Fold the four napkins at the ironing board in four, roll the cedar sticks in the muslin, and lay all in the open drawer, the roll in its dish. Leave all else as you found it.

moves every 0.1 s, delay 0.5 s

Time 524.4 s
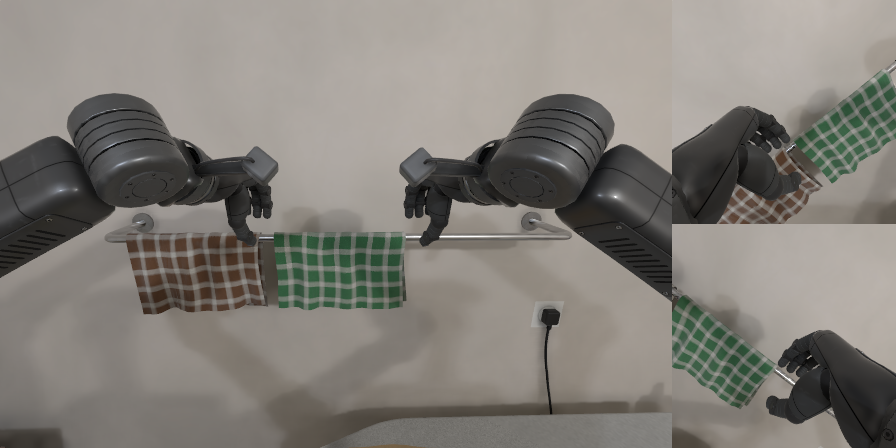C514 R534526362491585553485447583042t515518624i521575626m504575625r488576622l473577609e605544297 L471526362510585552486553417042t515482624i521425625m504425625r487424621l473422609e398537293 E500514

hold
R499501505499500500500 L501501504499499500500
R499501511497501500500 L503501510497499500500
R499501520495502499500 L506501518495498501500
R498501525494502499500 L506501523494497501500
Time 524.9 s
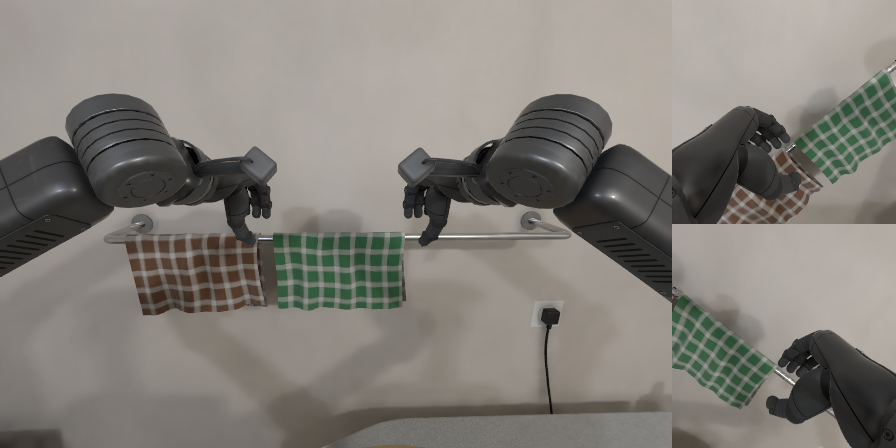C514 R533526362491584553485446583042t515518624i521575626m504575625r488576622l473577609e604544298 L471526362509585552485553417042t515482624i521425625m504425625r487424621l473422609e397537293 E500514

R497502529493502499500 L508501526494496501500
R497502529493502499500 L507502527493496501500
R497502528493502499500 L507502526492495501500
R497503526493503499500 L505503524492495501500
R498504524492503499500 L505504521493496501500
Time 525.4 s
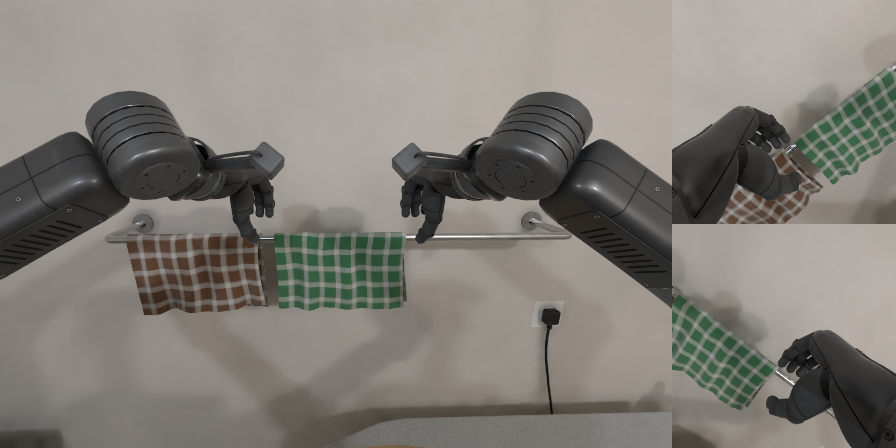C514 R533526367492587550486450585042t515518624i521575626m504575625r488576622l473577609e601543300 L472526366509587549487550414042t515482624i521425625m504425625r487424621l473422609e400536295 E500514

R498505522492503499500 L504505520493496501500
R498505519492502499500 L503505518493496501500
R498507516493502499500 L502507516493496501500
R499512513 L501511513496497500500
R499517510 L501516511e507502503
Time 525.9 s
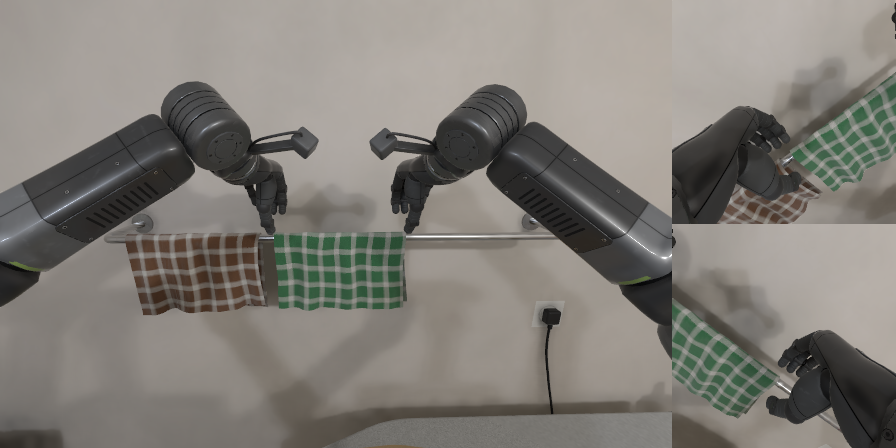C514 R531527381495593538488462592042t515518624i521575626m504575625r488576622l473577609e589540304 L475527379504593537493537408042t515482624i521425625m504425625r487424621l473422609e414533301 E500514

R500521508 L500521508
R500522506 L500523506
R499521504e504507501 L500521503
R499516502e502504501 L500516502
R500508499 L500508500
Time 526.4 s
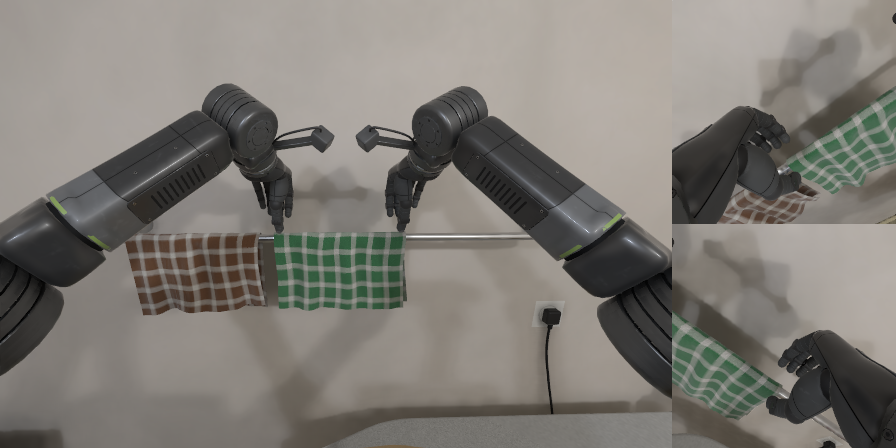C514 R531531391498597525491475596042t515518624i521575626m504575625r488576622l473577609e578536307 L477530388501597526498526403042t515482624i521425625m504425625r487424621l473422609e426531304 E500514

hold
hold
hold
R500501499
Rt500505500i500494500m500495500r500495500l500495500 Lt500495500i500505500m500505500r500505500l500504500
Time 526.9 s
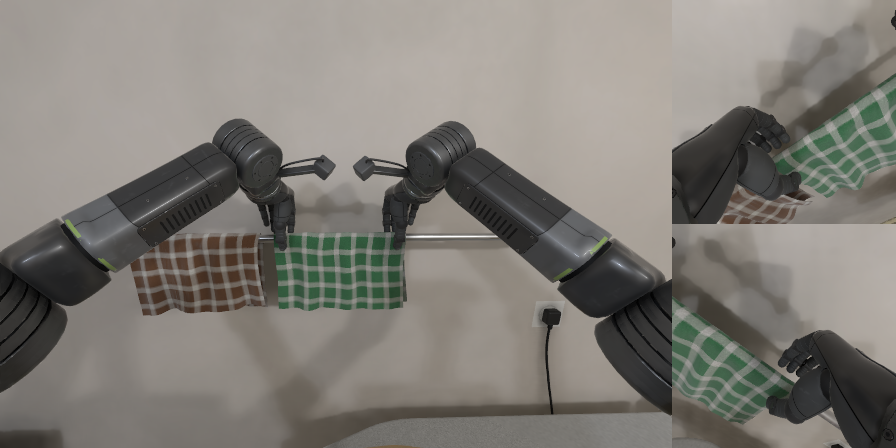C514 R530540394498597526491474596042t515518624i521575626m504575625r488576622l473577609e580541308 L477540392501597526499526403042t515482624i521425625m504425625r487424621l473422609e424535306 E500514

hold
Rt500505500i500494500m500495500r500495500l500495500 Li500505500r500505500l500504500
Rt500504500i500494500m500495500r500495500l500495500 Lt500496500i500505500m500505500r500505500l500504500
Rt500504500i500494500m500495500r500495500l500495500 Lt500497500i500505500r500505500l500505500
Rt500504500i500494500m500495500r500495500l500495500 Lt500496500i500505500m500505500r500505500
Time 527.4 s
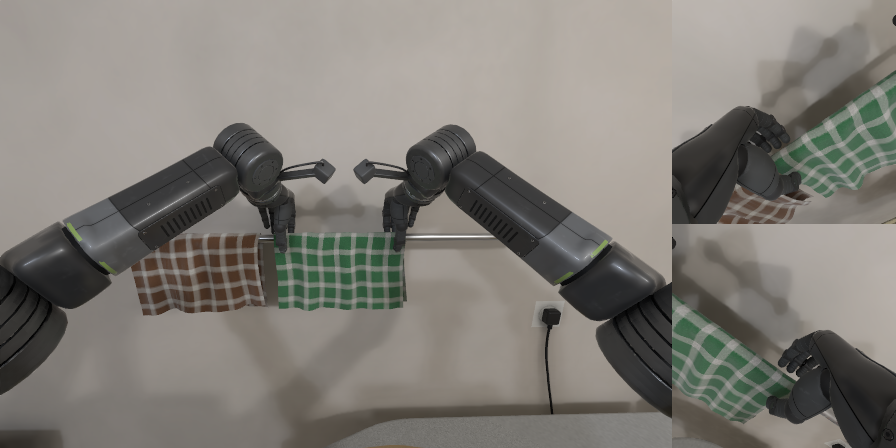C514 R530541394498597526491474596042t515518624i521575626m504575625r488576622l473577609e580542308 L477541392501597526499526403042t515482624i521425625m504425625r487424621l473422609e424536306 E500514

Rt500505500i500494500m500495500r500495500l500495500 Lt500496500i500505500m500505500r500505500l500505500
Rt499505500i500494500m500495500r500495500l500496500 Lt500496500i500505500m500505500r500505500l500505500
Rt499505500i500494500m500495500r500494500l500495500 Lt500496500i500505500m500505500r500505500l500505500
Rt500505500i500492499m500495500r500494500l500496500 Lt500496500i500506500m500505500r500505500l500505500
Rt500505500i500491499m500495500r500494500l500496500 Lt500496500i500507500m500505500r500505500l500505500
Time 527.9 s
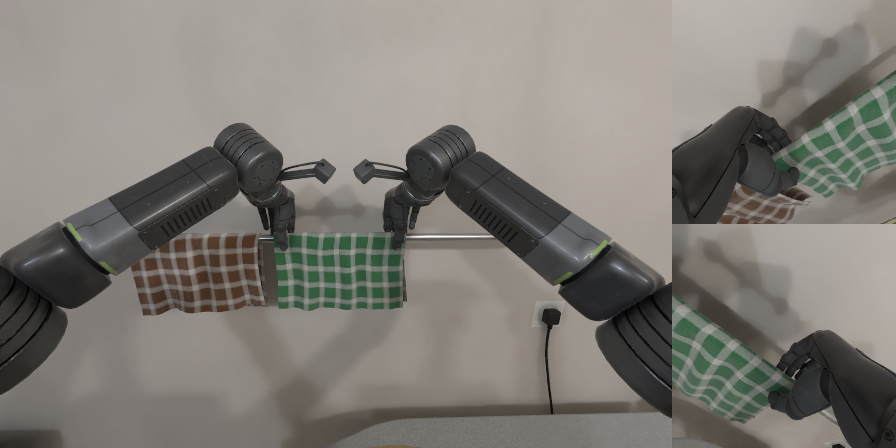C514 R530541394498597526491474596025t516525625i521565626m504566625r488567622l473569609e580542308 L477541392501597526499526403027t515475624i521434625m504433625r487432621l473429609e424536306 E500514

Rt500506500i500494499m500495500r500494500l500496500 Lt500496500i500508499m500506499r500505500l500505500
Rt500503499i500496498m500494499r500493499l500496500 Lt500495500i500509499m500507499r501500500l500505500
Rm500493499r500492499l500495500 Lt500495500i499505499m500507499l500505500
Rm500493499r501497499l500495500 Lt500493500m500507499l500505500
Rm501492499l500495500 Lt500494499i499509498m500504498r500501500l500507500
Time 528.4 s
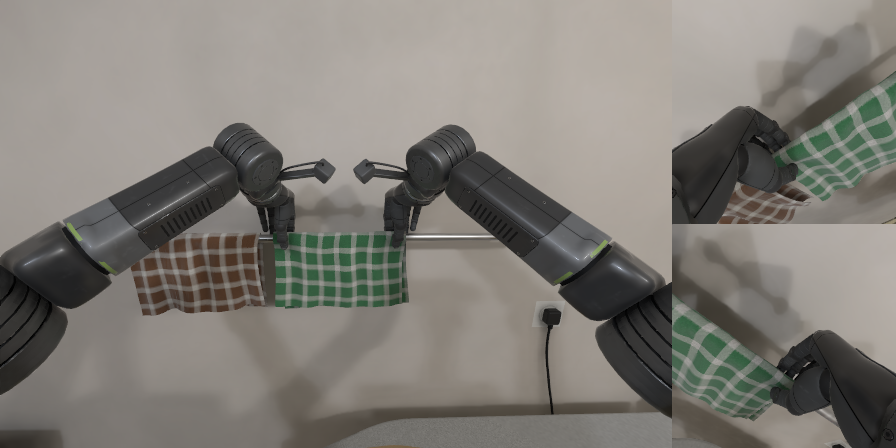C514 R530541394498597526491474596014t515531625i521559627m504560626r487559622l472562609e580542308 L477541392501597526499526403016t515470624i521438626m504439626r487440622l473437609e424536306 E500514

Rt501507499i499496499m501497498r501495498l500496500 Lt500489497i499512497m500506497l500507500
Rt501512497i499493498m501496497r500495498 Lt501488497i499513497m500507497l500504500
Rr500496498 Lr500502499l500502499
Rr501495498 Ll500503499
Lt501487496i499513496m501507497
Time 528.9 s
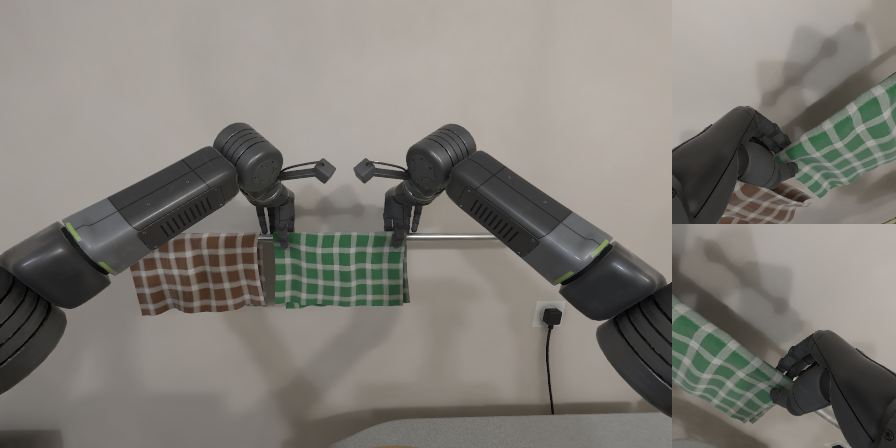C514 R530541394498597526491474596013t515530625i522558626m503556627r487557623l472555609e580542307 L477541392501597526498526403012t515468626i521440627m504441628r488440622l473444609e424536305 E500514

Rr501496499 Ll500502499
Lr500501500l501503499
hold
Ll501502499
Lm500507497
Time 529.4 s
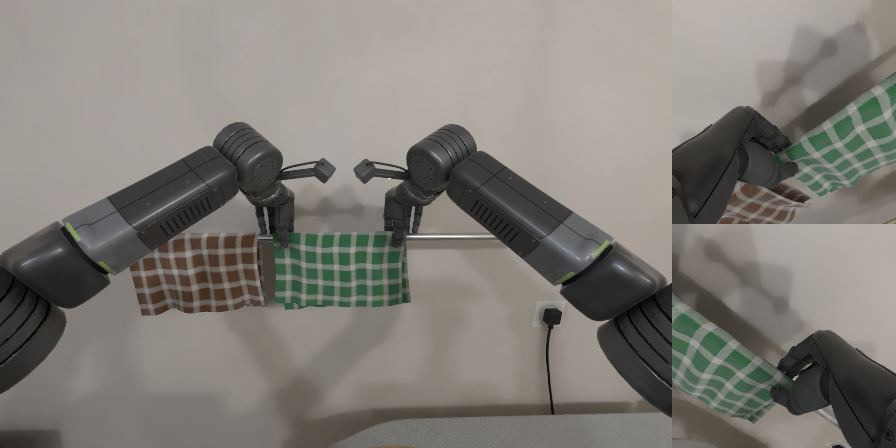C514 R530541394498597526491474596011t515531625i521558626m504557627r487557623l472552609e580542307 L477541392501597526498526404012t515468626i521441628m503441627r488441622l472447610e424536305 E500514

hold
hold
Ll500501500
Li500513496
hold
hold
Ll500502499
L500500495
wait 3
R500499496 L500499495
R500498496 L500498495
R500496495 L500497495
R500495495500501500500 L500496494500500500500
R500494495 L500494494
R500493495 L500493494
R500492494 L500492493
R500490494 L500491493
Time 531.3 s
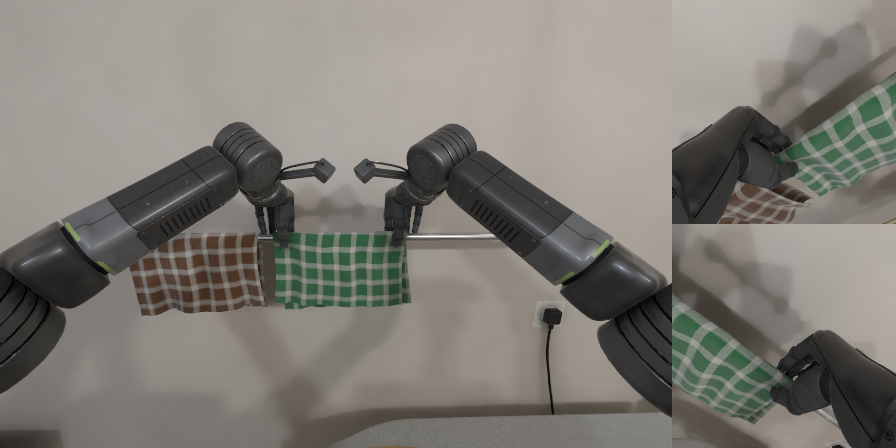C514 R530541394498597526491474596011t515531625i521558626m504557627r487556623l472552609e580542307 L477541392501597526498526403012t515468625i522441628m503442627r488441622l472447609e424536305 E500514

R500490494 L500490493
R500490493r500496498 L500489493
R499491493 L501489493
R499494495 L501491493
R500499497 L501496495r500501500
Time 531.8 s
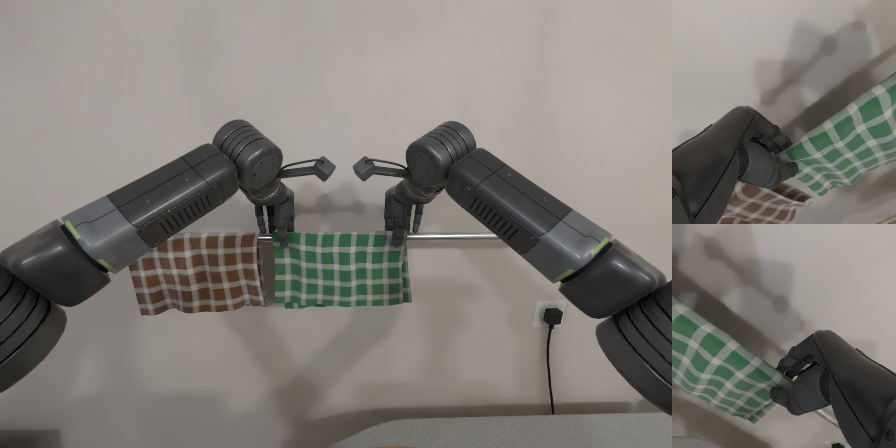C514 R531541393498597525492475597012t515530625i521558626m504557627r487556623l472552609e580541306 L477541391500597525498525403012t516468625i523441628m503442627r488441622l472448609e424535304 E500514

R500501500 L500501499
R500500501 L501501501t500495499
R500499501 L501500500r500501500
R500498499 L500499499
R500498497
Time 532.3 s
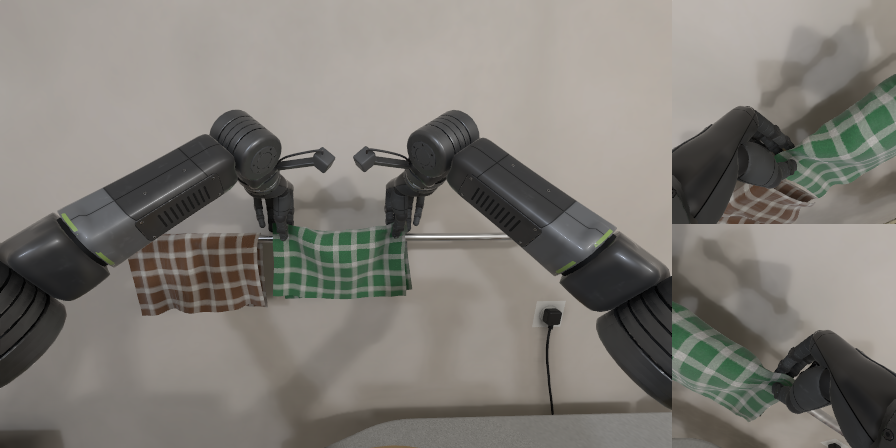C514 R530537393498597526492474596001t516539623i521554625m504555626r487553621l472552609e579539307 L477536391501596527498527404000t516460623i522446627m504444626r488442622l472449609e425533305 E500514

R500498497 L500498497r500501500
hold
hold
Lr500501500
hold
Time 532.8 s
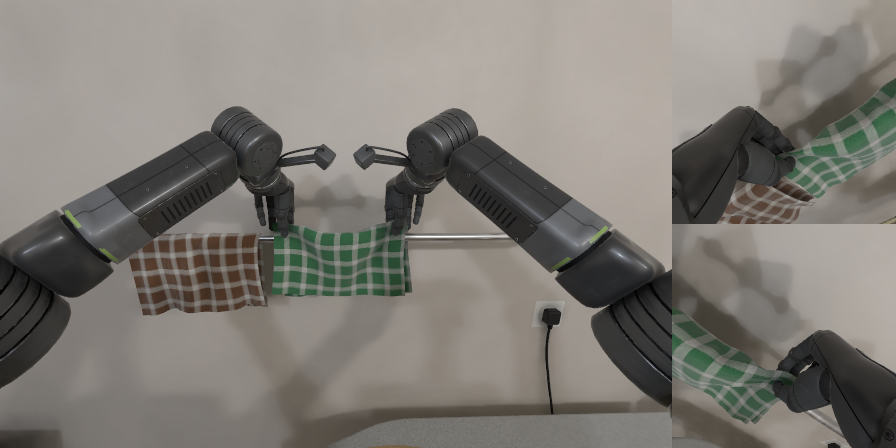C514 R531536394498597525492475596000t516539623i521554625m504553625r487552621l472552609e578539308 L477536391500597526498526403000t515461624i522447626m504446625r488443622l472449609e426533305 E500514

hold
Lr500501500
hold
R500500497 L499500497
Lr500501500
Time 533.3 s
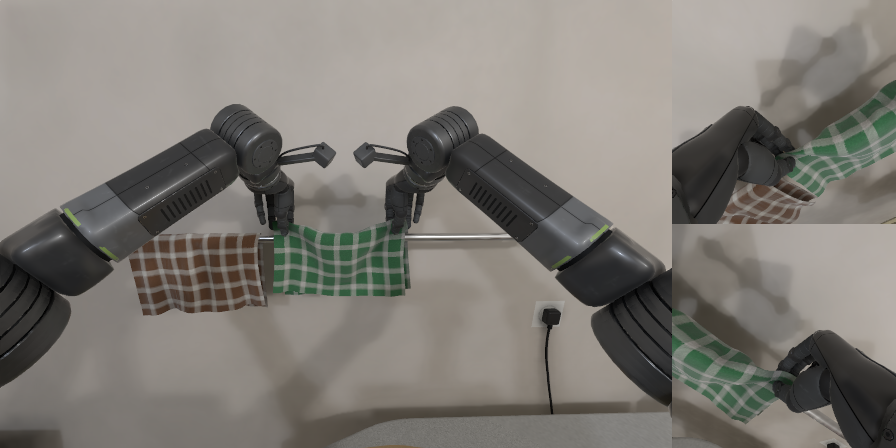C514 R531535394498597526492474596000t516539623i521554625m504553625r487552621l472552609e578538308 L477535391501597526498526403000t515461624i522447626m504446625r488444622l472449609e426533305 E500514

hold
L500501498
Lr500501500
hold
hold
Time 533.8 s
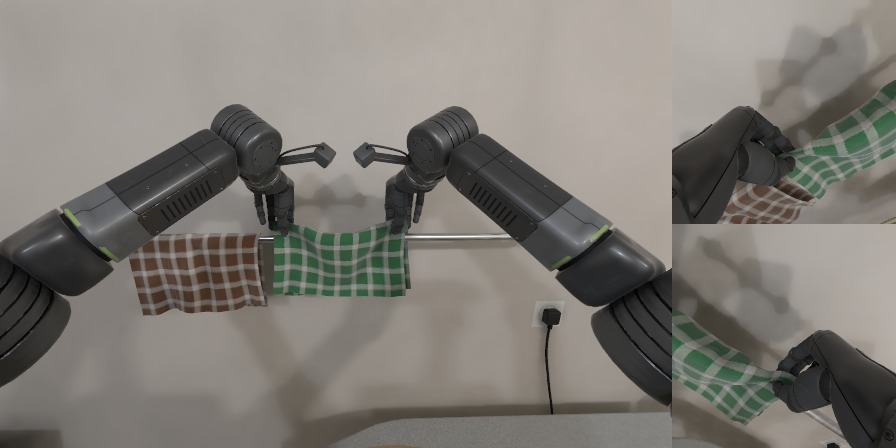C514 R531535394498597526492474596000t516539623i521554625m504553625r487552621l472552609e578538308 L477535391500597526498526403000t515461624i522447626m504446625r488445622l472449609e426533305 E500514

R500500498 L500500498r500501500
R500499498 L500499498
R501497497 L500497498
R501496497 L500496498r500501500
R501495497 L499495498
